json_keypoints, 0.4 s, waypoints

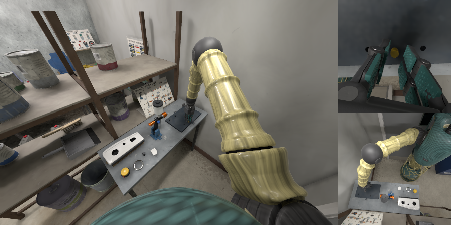R 786 -443 42, 0 0 -100, 16 -99 0, 26. Base. Head -19 42. Camera 129 -28 800, 70 -24 -67, -32 -95 0
{"arm": {"points": [786.6, -442.8, 162.4, 782.7, -420.5, 42.4, 790.0, -465.8, 42.5]}, "base": [0.0, 0.0, 0.000], "head": [-0.330, 0.731]}

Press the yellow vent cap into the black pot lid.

{"arm": {"points": [786.5, -442.7, 141.4, 784.5, -433.1, 21.4, 787.7, -452.9, 21.5]}}
